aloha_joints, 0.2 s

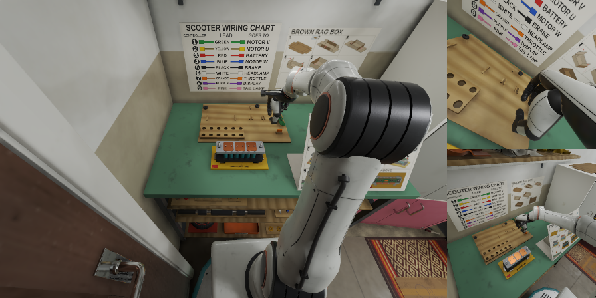R joints 15 16 100 6 35 -30, 693 -116 85, -2 1 -100, 100 -6 -2, 12, tips 24 43 154, 25 90 156, 8 62 105, -14 57 94, -30 55 85. Torso joints 371. Base. Camera 20 152 635, 66 -3 -75, -5 -100 0
[0.260, 0.273, 1.745, 0.100, 0.607, -0.531, 0.09, 0.024, 0.043, 0.154, 0.025, 0.090, 0.156, 0.008, 0.062, 0.105, -0.014, 0.057, 0.094, -0.030, 0.055, 0.085, 0.371, 0.000, 0.000, 0.000]

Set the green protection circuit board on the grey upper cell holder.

[0.288, 0.404, 1.592, 0.119, 0.626, -0.577, 0.09, 0.024, 0.043, 0.154, 0.025, 0.091, 0.157, 0.008, 0.062, 0.105, -0.014, 0.057, 0.093, -0.030, 0.055, 0.084, 0.371, 0.000, 0.000, 0.000]
